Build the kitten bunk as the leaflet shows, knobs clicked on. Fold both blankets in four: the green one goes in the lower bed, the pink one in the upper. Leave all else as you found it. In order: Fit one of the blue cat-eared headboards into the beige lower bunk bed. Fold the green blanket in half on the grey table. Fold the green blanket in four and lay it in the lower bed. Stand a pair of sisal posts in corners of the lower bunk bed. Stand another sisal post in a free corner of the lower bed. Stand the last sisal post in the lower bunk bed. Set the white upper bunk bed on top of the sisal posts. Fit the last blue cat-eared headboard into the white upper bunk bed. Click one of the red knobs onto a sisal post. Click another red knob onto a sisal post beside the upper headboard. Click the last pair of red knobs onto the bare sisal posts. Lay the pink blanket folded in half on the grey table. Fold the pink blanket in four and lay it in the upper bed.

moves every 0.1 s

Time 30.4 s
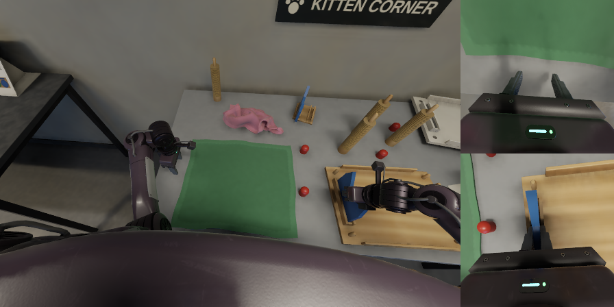C558 R607667309503593537600500493011e620580211 L445674344500600500489500401061e450619267

hold
hold
hold
R499500499
R499501499
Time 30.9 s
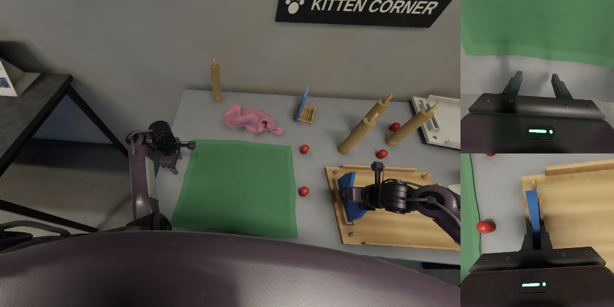C558 R607667309503593537600500493011e620580211 L445674344500600500489500401061e450619267

R499502499
R500502499
R500503499
R499503499
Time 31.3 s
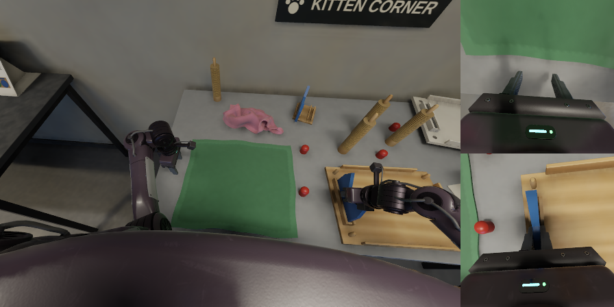C558 R607669309503593537600500493011e619581212 L445674344500600500489500401061e450619267

R499503499
R499503499
R499504498
R499505498
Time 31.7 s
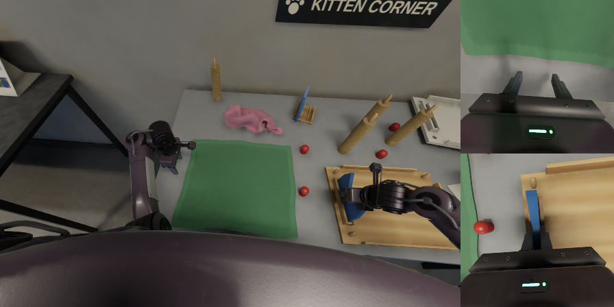C558 R607669309503593537600500493011e620581212 L445674344500600500489500401061e450619268

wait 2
R499507498
R499508498
R499509498
R499511498
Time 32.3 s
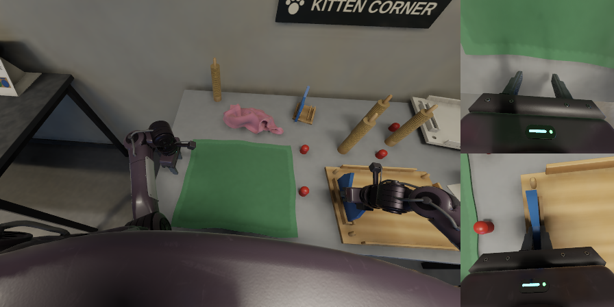C558 R607669310503593538600499493011e620582213 L445674344500600500489501401061e451619268

R499512498
R499513498
hold
hold
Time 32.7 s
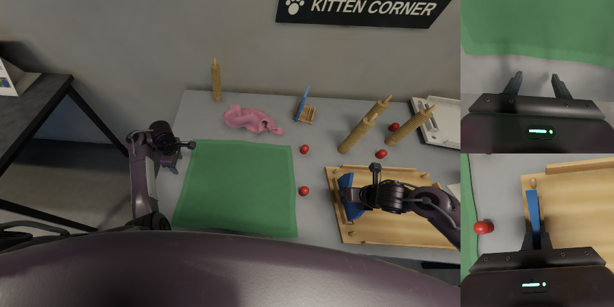C558 R608669310504592538600499493011e620582213 L445674344500600501489501401061e451619269

R499510498
R499506498
R499503498
R499500498
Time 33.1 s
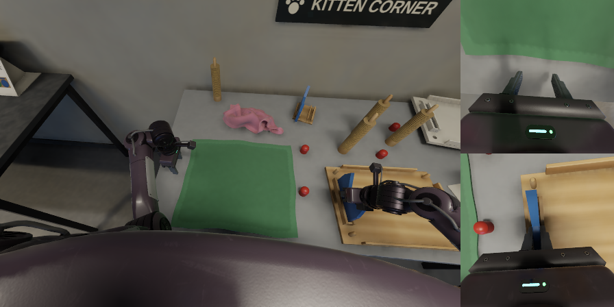C558 R607669309503592538600500493011e619581212 L445674344500600500489500401061e450619268

R499499499
hold
hold
hold
R499499499500499500528
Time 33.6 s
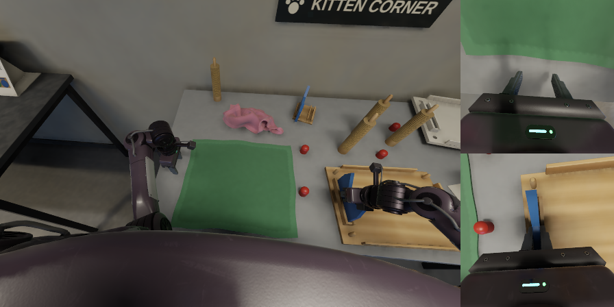C558 R607669309503593537600500493011e619581212 L445674344500600500489500401061e450619267

hold
hold
hold
hold
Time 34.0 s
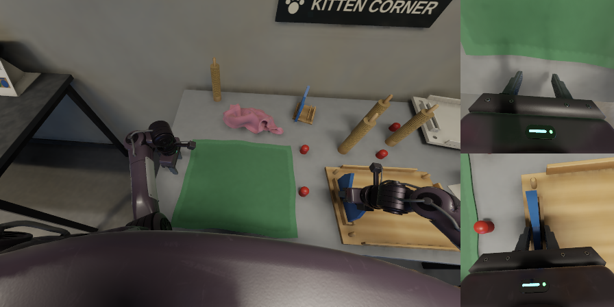C558 R607669309503593538600500494035e619581211 L445674344500600500489500401061e450619267

hold
hold
hold
R499497498
R499494497 L500499500
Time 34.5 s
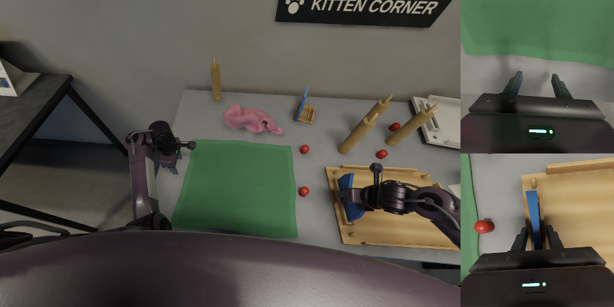C558 R607668309503593537600500493039e619581211 L445674344500600500489500401061e450619267

R499490496 L500499501e496501499
R499485495500501500503 L501499503500500500497e495501499
R498479494 L502499503e495500501
R498475494 L502498504e496499503
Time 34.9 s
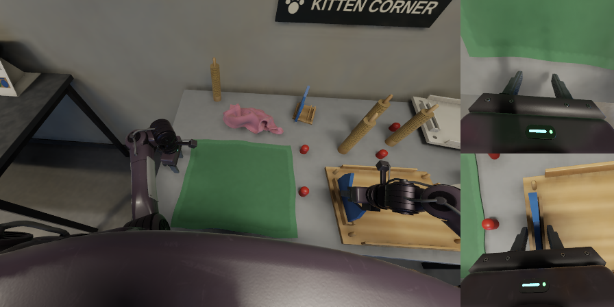C558 R606661307503593537600500493039e620577209 L446673345500600500489500401061e449620267

R498472496 L502498505e495499504
R497469498499500500505 L503498506e495499504
R494468502499499500500 L504498507e496499504
R492470506499498499500 L504498508e496499505
